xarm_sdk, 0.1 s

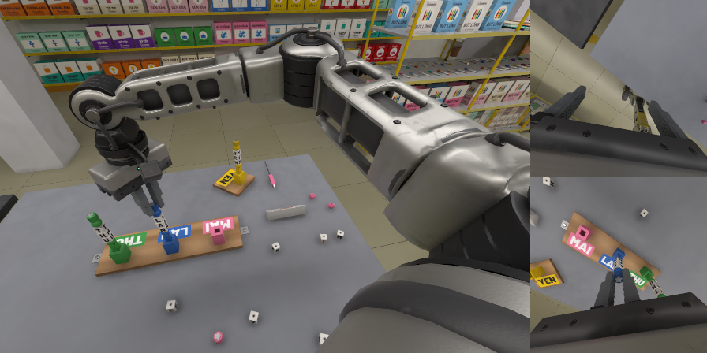R 479 -72 167, 0 0 -100, -36 93 0, 15. L 385 371 202, 0 0 -100, 0 -100 0, 110. Base. Camera 106 -53 499, 59 -48 -65, -63 -78 0
right.set_servo_cartesian([479.1, -71.6, 167.1, 179.9, 0.1, -158.7])
right.set_gripper_position(115)
left.set_servo_cartesian([384.9, 371.1, 202.0, 180.0, 0.0, 0.1])
left.set_gripper_position(850)
base.move(0.0, 0.0, 0.0)

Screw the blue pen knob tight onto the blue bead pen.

right.set_servo_cartesian([479.3, -71.7, 167.3, 179.9, 0.1, -186.4])
right.set_gripper_position(0)
left.set_servo_cartesian([384.8, 371.0, 202.1, 180.0, 0.0, 0.1])
